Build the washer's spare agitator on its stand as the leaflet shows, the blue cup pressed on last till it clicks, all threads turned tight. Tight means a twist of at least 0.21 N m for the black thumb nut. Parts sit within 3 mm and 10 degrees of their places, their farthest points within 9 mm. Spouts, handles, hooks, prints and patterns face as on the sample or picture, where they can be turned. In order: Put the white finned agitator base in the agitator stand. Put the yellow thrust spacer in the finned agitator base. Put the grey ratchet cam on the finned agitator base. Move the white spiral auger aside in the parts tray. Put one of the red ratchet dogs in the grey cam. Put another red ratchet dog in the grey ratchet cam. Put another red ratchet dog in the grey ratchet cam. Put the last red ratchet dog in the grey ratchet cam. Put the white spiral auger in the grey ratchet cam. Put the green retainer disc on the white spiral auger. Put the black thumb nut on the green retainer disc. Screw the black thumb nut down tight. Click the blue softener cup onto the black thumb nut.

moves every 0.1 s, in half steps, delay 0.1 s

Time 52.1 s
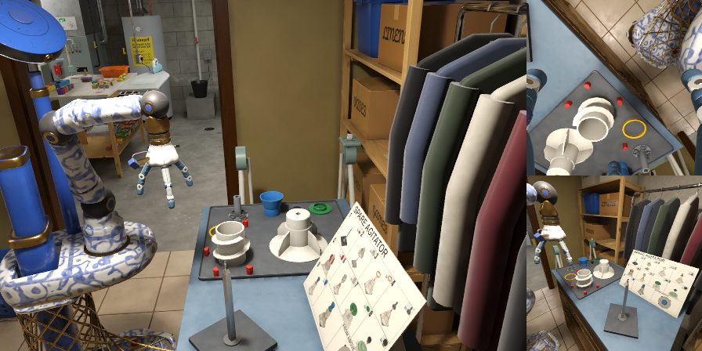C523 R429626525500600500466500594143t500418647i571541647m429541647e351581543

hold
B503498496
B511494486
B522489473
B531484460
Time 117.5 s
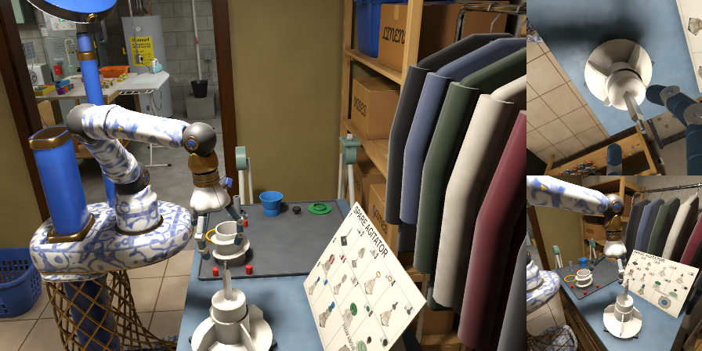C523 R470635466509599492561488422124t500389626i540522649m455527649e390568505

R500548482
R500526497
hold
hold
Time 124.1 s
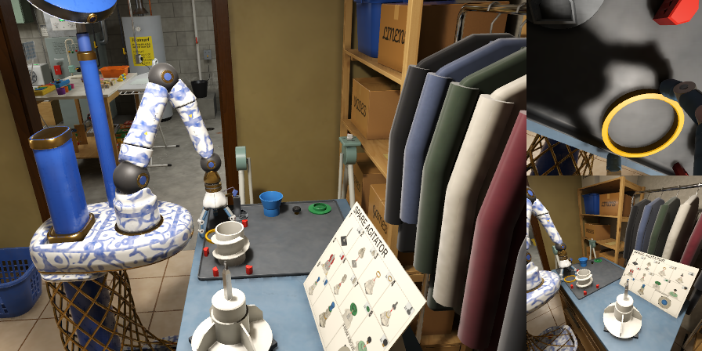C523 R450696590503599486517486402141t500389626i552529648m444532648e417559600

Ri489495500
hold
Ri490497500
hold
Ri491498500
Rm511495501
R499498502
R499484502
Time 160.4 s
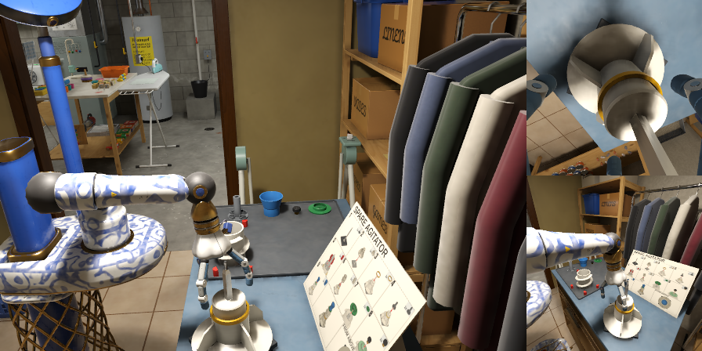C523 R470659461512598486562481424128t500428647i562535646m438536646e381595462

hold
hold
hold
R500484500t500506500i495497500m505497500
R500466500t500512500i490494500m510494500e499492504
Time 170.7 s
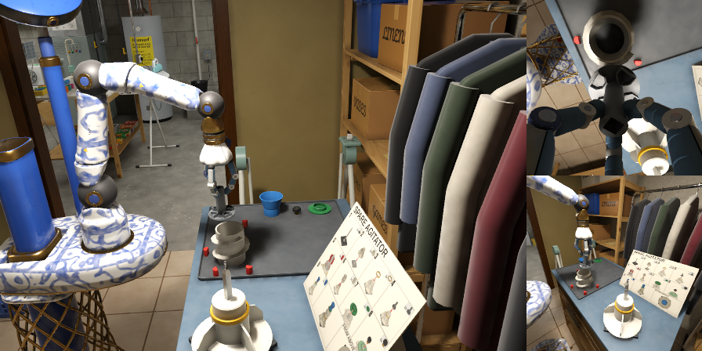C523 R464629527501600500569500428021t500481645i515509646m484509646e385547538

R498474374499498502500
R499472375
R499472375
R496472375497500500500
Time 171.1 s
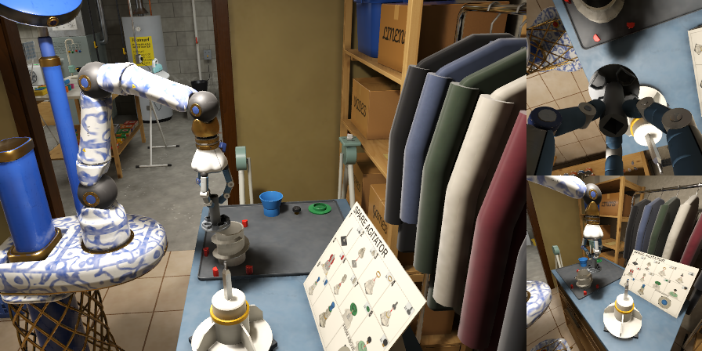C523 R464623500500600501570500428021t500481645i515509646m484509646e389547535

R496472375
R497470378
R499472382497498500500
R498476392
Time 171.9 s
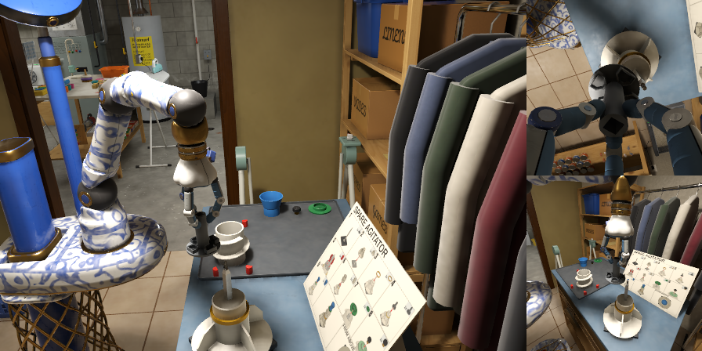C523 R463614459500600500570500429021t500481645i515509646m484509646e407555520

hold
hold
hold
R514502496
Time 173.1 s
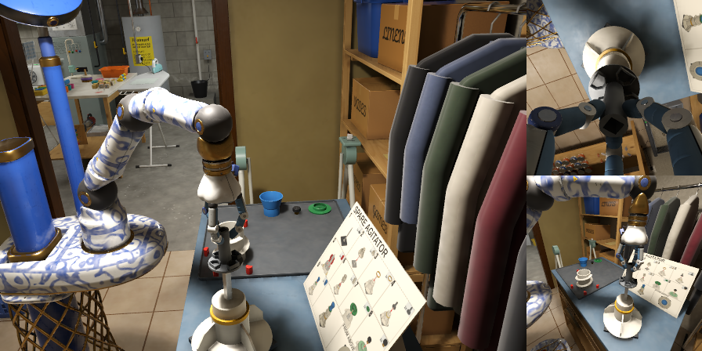C523 R476622454500600500569500428021t500481645i515509646m484509646e419565513

R500562500
R500574500
R501576498
R500564500
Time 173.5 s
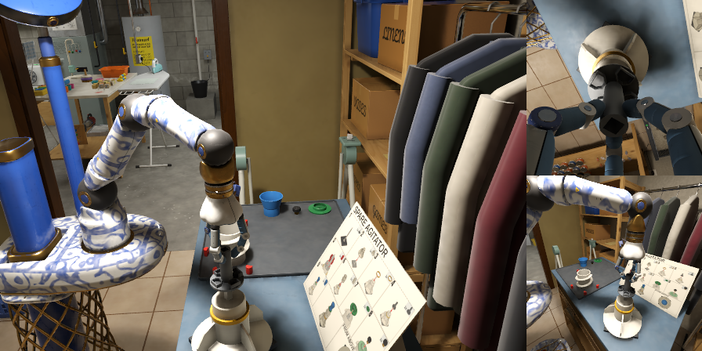C523 R475635454500600500569500428021t500481645i515509646m484509646e420565513

R500548500
R501532498
R501522498
R501512498
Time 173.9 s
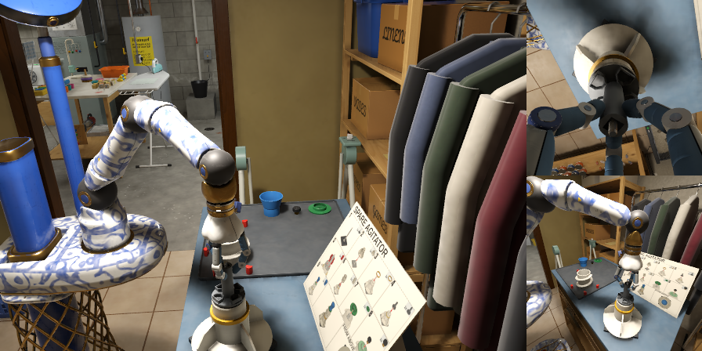C523 R475645454500600500569500427021t500481646i515509646m484509646e421566513

hold
hold
R500500500
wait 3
R501500498t500515493i481488489m520489488
Rt500503499i496498499m504498499
Rt500499500i501500500m499500500
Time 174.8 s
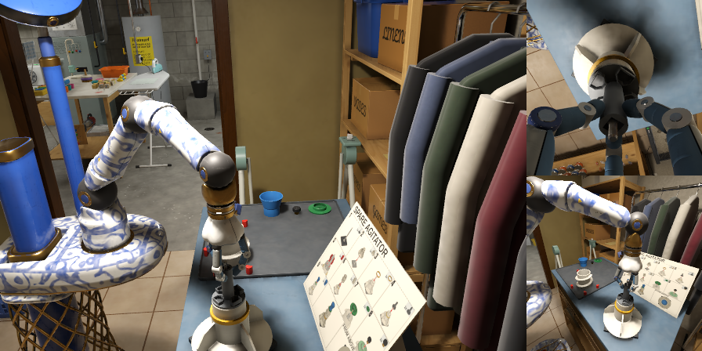C523 R475646454500600500569500427022t500480646i516509646m484509646e421566513

R501500498t500499500i501501500m499501500
R501492498t500499499i501501499m499501499
R500480500t500498499i502501499m499501499
R500464500t500493500i507504500m493505500
R500454500t500491500
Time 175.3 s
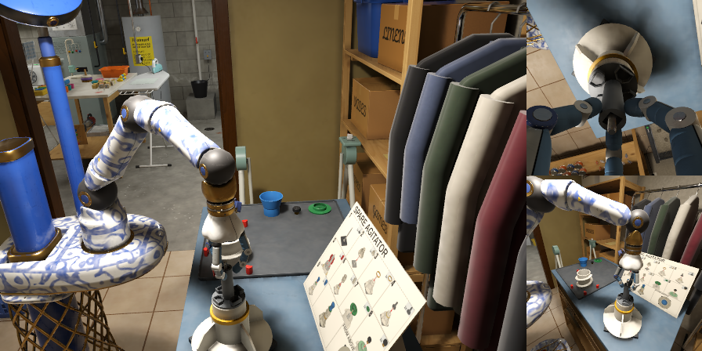C523 R475643454500600500569500428028t500477646i518510646m482510646e421566513

R500458500t500494501i506504501
R500470500t500499500
hold
R500496500t500501500
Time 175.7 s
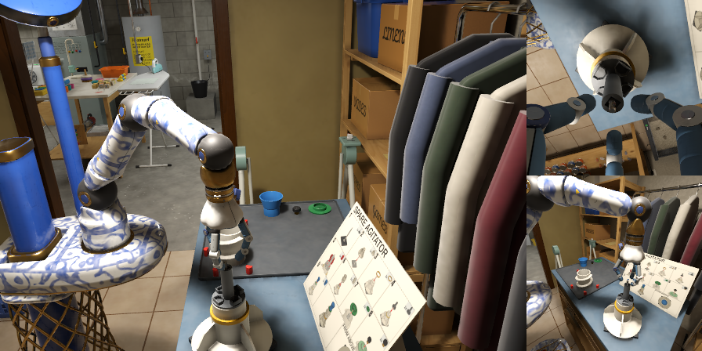C523 R476635454500600499569500428043t500470646i525514647m475515646e420565513

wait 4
R499500502
hold
hold
R498500499
hold
R500498500t500497500i503502500m497502500
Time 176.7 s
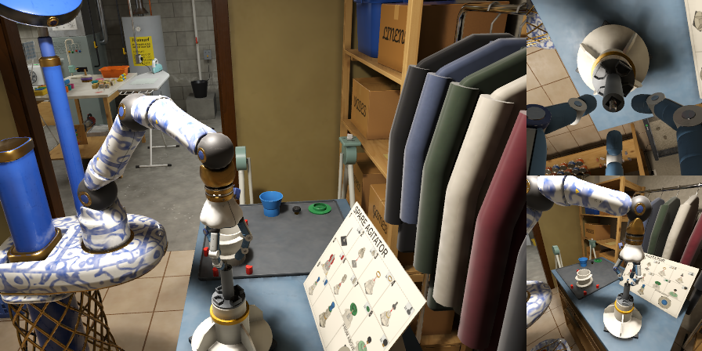C523 R475635454500600500569500428043t500471646i525514647m475515646e420565514

R501484506t500491500i508505500m492504500
R498474519500498500500t500486500i512507500m488507500
R494480555500496500500t500483500i515509500m485509500
R489498592500494500500t500482500i516509500m484509500
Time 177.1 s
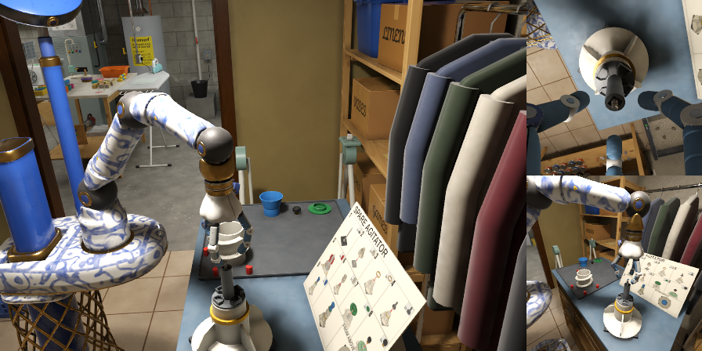C523 R475632457500600500570500428062t500460646i533519647m467519646e419564515

R487518616500492500500t500482500i517510500m483510500
R486534624502492501500t500482500i517510500m483510500
R488544622502492501500t500484500i515508500m485509500
R488548622502492501500
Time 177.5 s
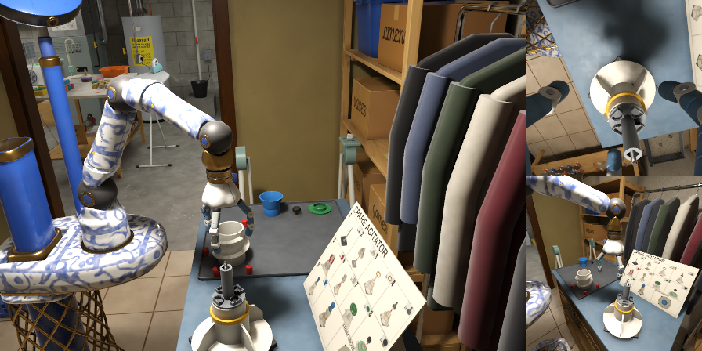C523 R473637481500600499573500432108t500438647i553531647m447531647e410555526

R488550622503492500500
R488550622503494500500m498501500
R489550620500494500500
R488550622500492500500
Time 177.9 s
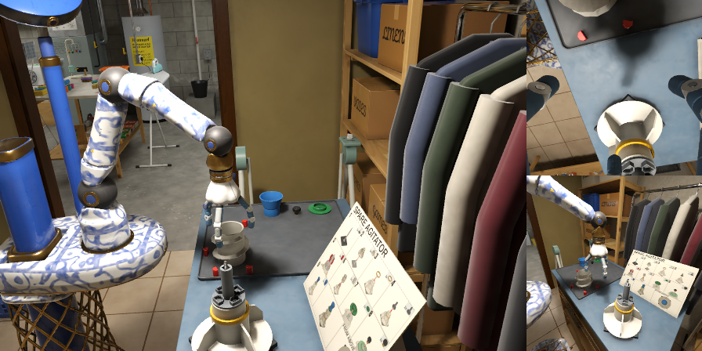C523 R470647506500600500577500436123t500431647i560534647m440535647e402551534

R488548622503492500500
R487548619503492500500
R488548615502494501500
R489544608502494501500
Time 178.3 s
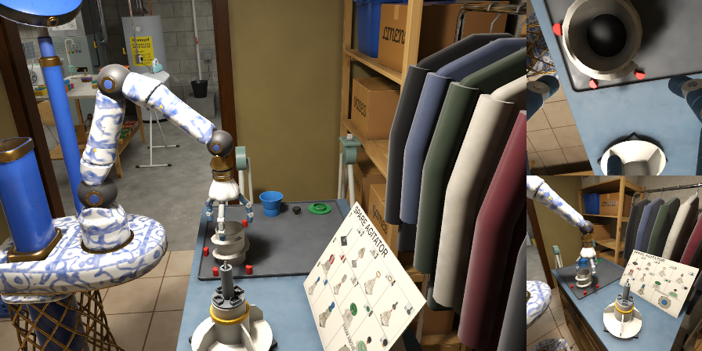C523 R468658531500600499580499440123t500430647i560534647m440535647e400550540

R492532582
R494520552501496498500
R497510523
hold
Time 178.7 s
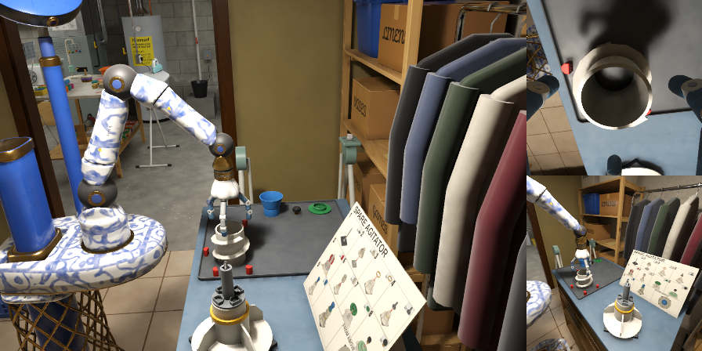C523 R466664547500600499582499443123t500430647i560534647m440535647e401551545

hold
R501498498
R501500498t500504500i499500500m502499500
R503508500502498501500t500506500i497499500m504498500
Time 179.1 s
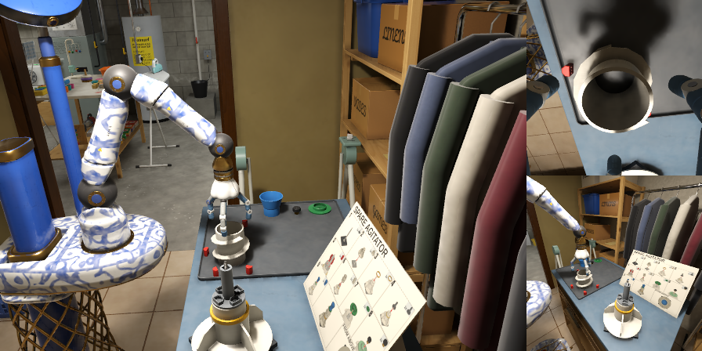C523 R466664547500600500582500443123t500431647i560534647m440535647e401551545

R503516500502494501500
R503524500500494500500i497498500m504498500
R502528501500496500500i497498500m504497500
R500526500t500501500
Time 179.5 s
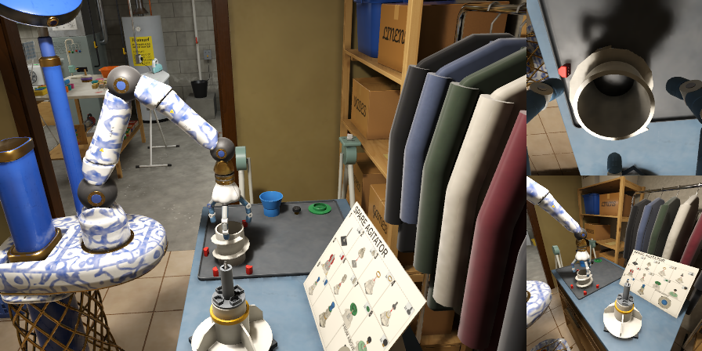C523 R467668547500600500584500445114t500436647i557533647m444533647e404552545

R500518500t500502500i497498500m504497500
R500508500t500503500i497498500m504498500
Rt500503500i497498500m504498500
Rt500503500i497498500m504498500
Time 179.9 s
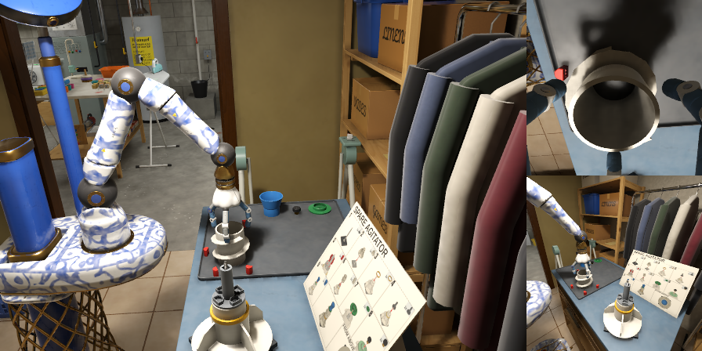C523 R467671547500600500584500446107t500439647i554531647m448530647e406553546

Rt500503500i497498500m504498500
Rt500503500i497498500m504498500
Rt500503500i497498500m504497500
Rt500503500i496498500m504497500
Rt500503500m504497500
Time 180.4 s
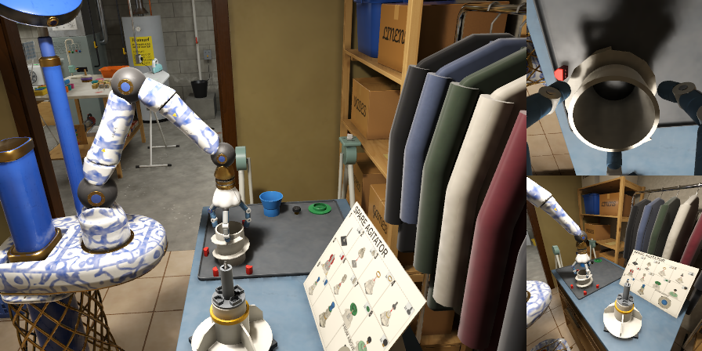C523 R467671547500600500584500446096t500443647i549528647m454527647e406553546

Rt500503500i496498500m504498500
Rt500503500i496498500m504498500
R500500500t500503500i496498500m500501500
Rt500504500i496498500m499501500
Rt500503500i495497499m505497499
Rt500512499i484491498m517490497
Rt500521497i473484494m528484493
Rt500524496i470483492m530483492
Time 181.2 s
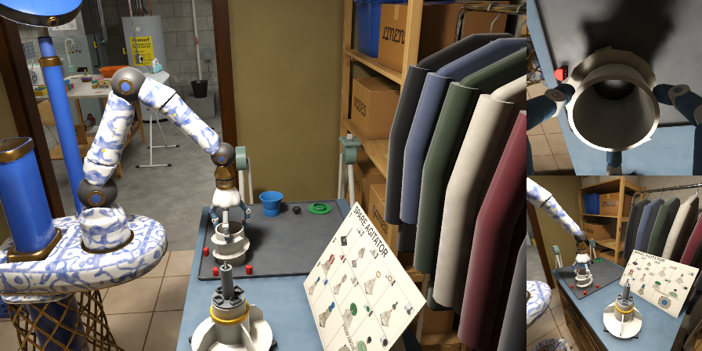C523 R467671547500600500584500446086t500448646i544526647m458524646e407553546

R500498500i471483492m529484492
R502488501
R507476504
R528466520
R550462536
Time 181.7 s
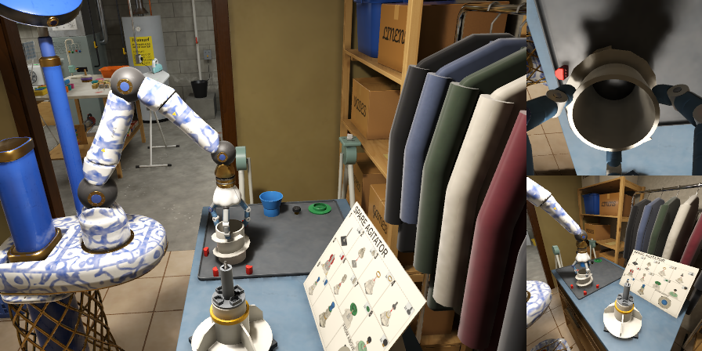C523 R468669547500600500584500446084t500449646i544525646m458524646e406553546

R570468550501500498500
R578484554
R566514546
R546540533
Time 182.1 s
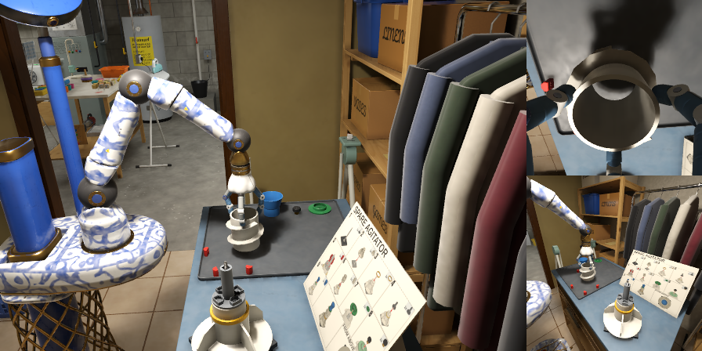C523 R481663556500600501584500446084t500449646i544525646m458524646e412556549

R523542516
R509530505
hold
R498504499
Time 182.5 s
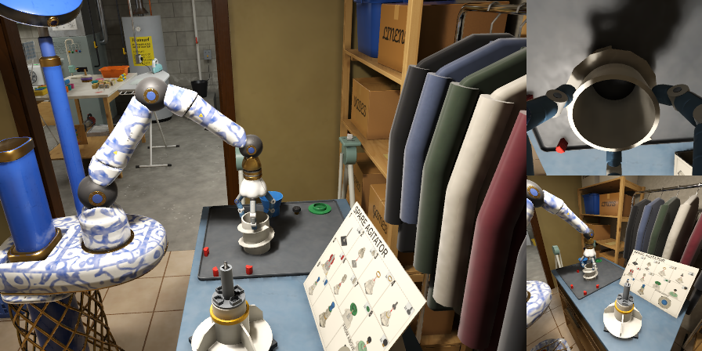C523 R487671561500600501584500446084t500449646i544525646m458524646e420562553

hold
Ri472482492m529485492
Rt500517498i478486496m522488496
Rt500506500i492495500m508496500
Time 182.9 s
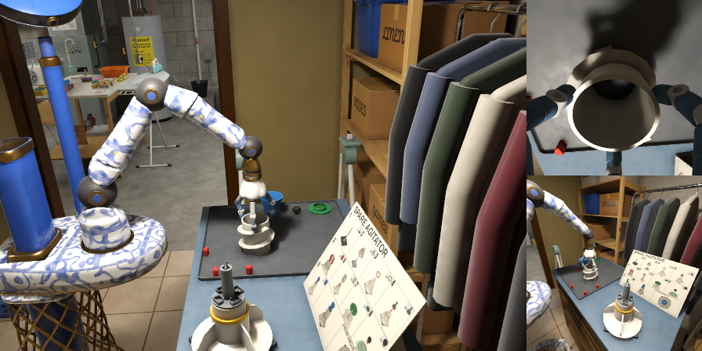C523 R487671560501600501584500446084t500449646i544525646m458524646e420562552

R499500502t500499500i500501500m499500500
Rt500499500i501501500m499500500
R500500500t500498500i501501500m498500500
Rt500498500i501501500m498501500
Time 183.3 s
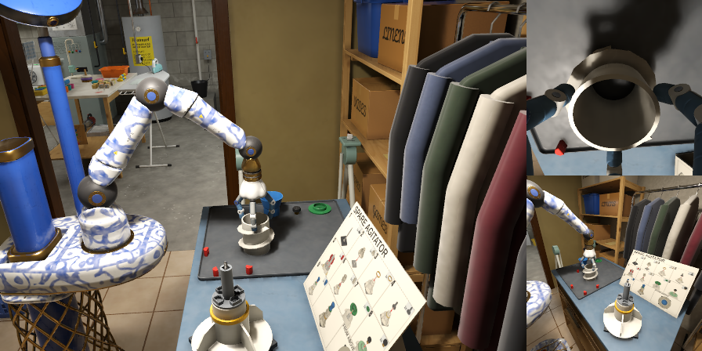C523 R487671561500600501584500446090t500446646i546527647m456525647e420562553

R500498500t500495500i504502500m494503500
R500486500t500491500i508505500m490506500
R500474500t500493500i506504500m492505500
R498468499
R498468499
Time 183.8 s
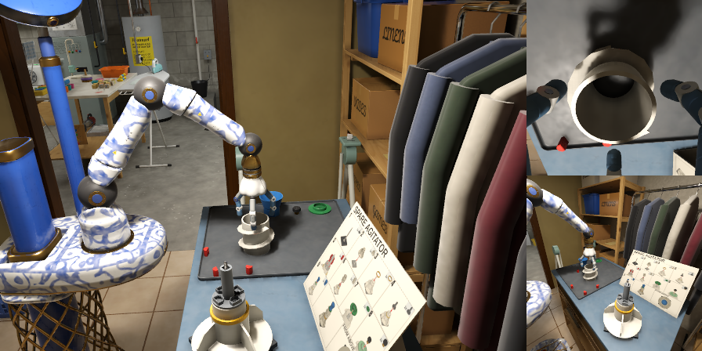C523 R487668561501600501584500446106t500438647i553531647m448530647e419561552

R500478500
hold
hold
hold
R490490497500504500500t500507500i498499500m502499500
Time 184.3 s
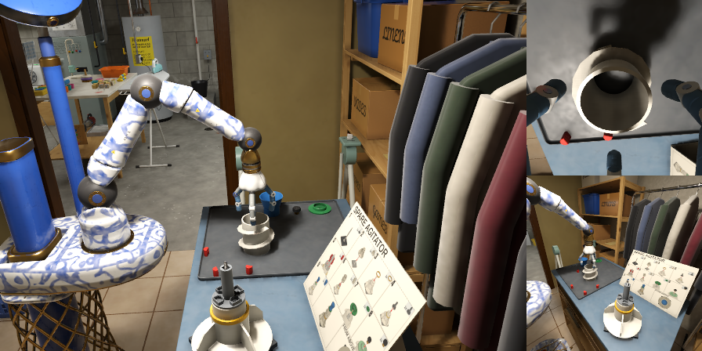C523 R487665561501600501584500446107t500438647i553531647m447530647e417560552

R474480494500512500500t500512500i494496500m507496500
R445470488500524500500t500514500i490494500m510494500
R417474484502536501500t500509500i490494500m510494500
R399500481502544501500t500504500i490494500m510494500
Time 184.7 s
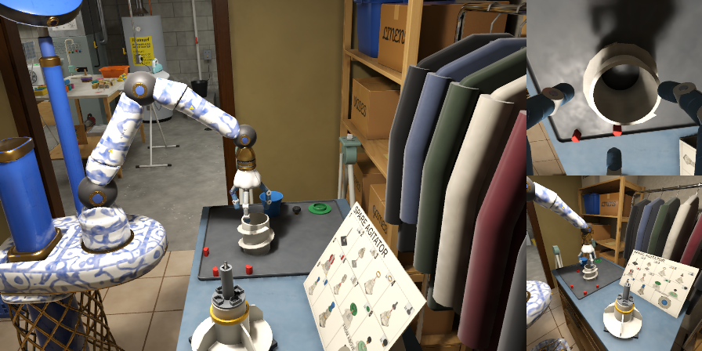C523 R481661559501600501579500438093t500448647i548528647m452527647e411556551

R394534478499548502500t500502500i490494500m510494500
R400564480499546502500t500504500i490494500m510494500
R410580483500540503500t500509500i489494500m511494500
R423586486500536503500t500512500i489494500m511494500
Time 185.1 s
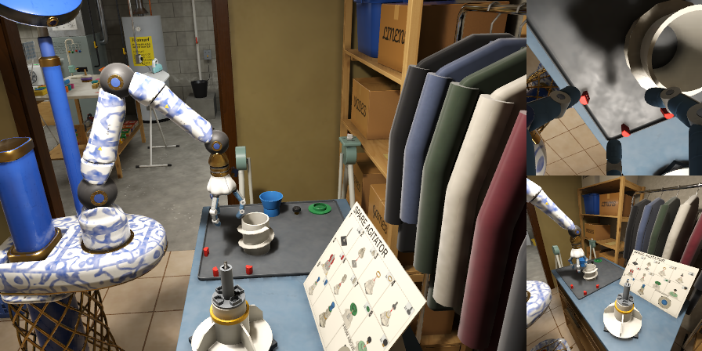C523 R460666556501600501555500416071t500453647i536521647m464521647e398550548

R436584489499530502500t500512500i489494500m511494500
R455566492499522502500t500512500i489494500m510494500
R473542496500514500500t500512500i495497500m505497500
R487520497t500508500
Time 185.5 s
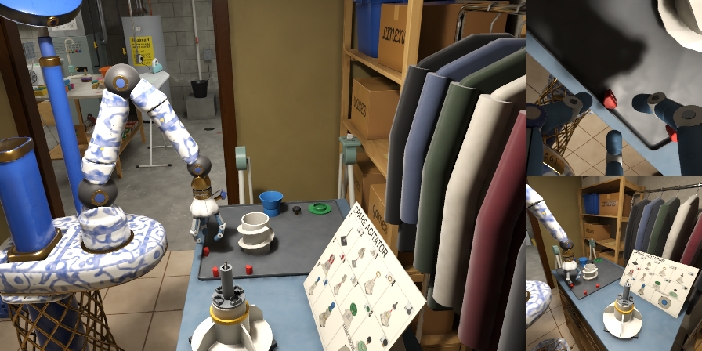C523 R447683553500600500535500406043t500468647i524514647m476514647e402552550

Rt500505498i491495497m509495497
Rt500502500i498499500m502499500
Rt500505498i493496497m507496497
R502502501t500500501i502501501m498501501
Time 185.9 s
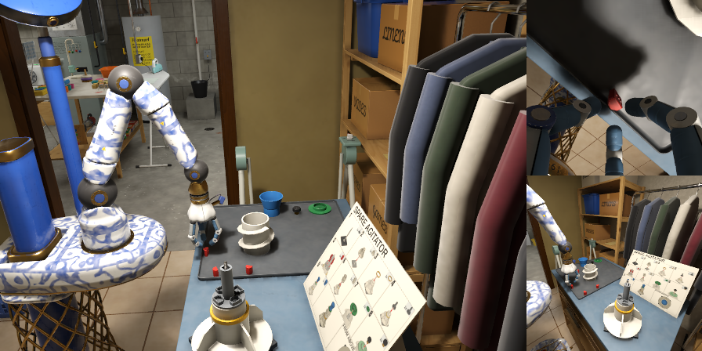C523 R445686553501600500532500405027t500476646i517510646m483510646e403552550

R500514500t500501501
R498528499t500499501
R498532499500500503500
R498528499
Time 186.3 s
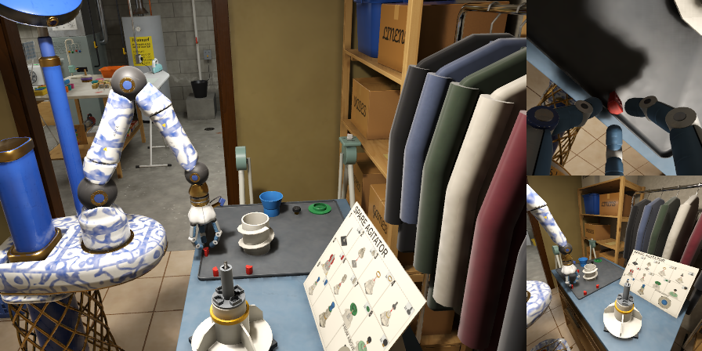C523 R445689553501600500533500406028t500477647i519511646m481511646e406554551

R500516500
hold
hold
hold
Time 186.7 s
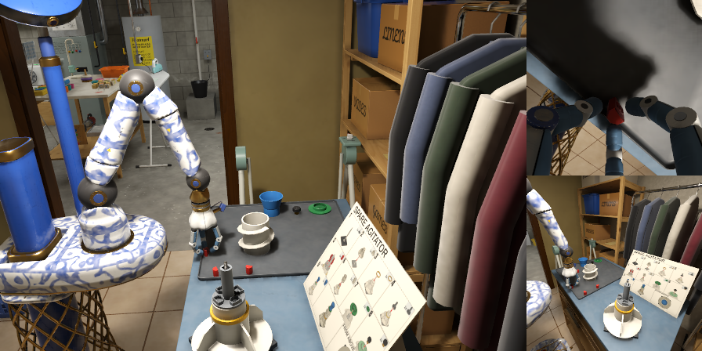C523 R445692553499600500533500405029t500477646i519511647m481511646e410556552

Rt500505500i496497500m504498500
hold
Ri495497500m504498500
Rt500505500i495497500m504498500
Rt500505500i495497500m504498500
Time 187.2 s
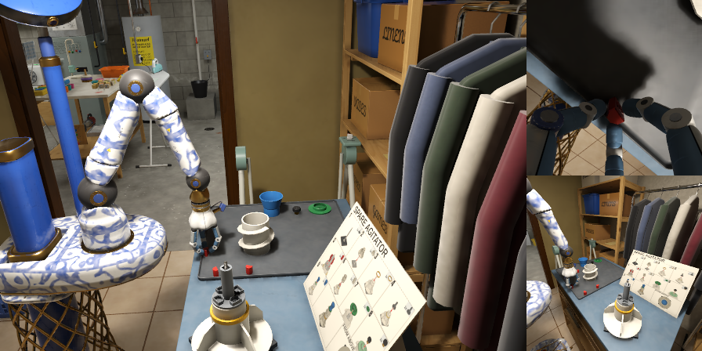C523 R445692553499600500533500405021t500482646i515509647m484509646e410556552

Ri495497500m504497500
Rt500505500i495497500m504497500
Rt500503498i495497497m504497497
Rt500508496i489494493m510494494
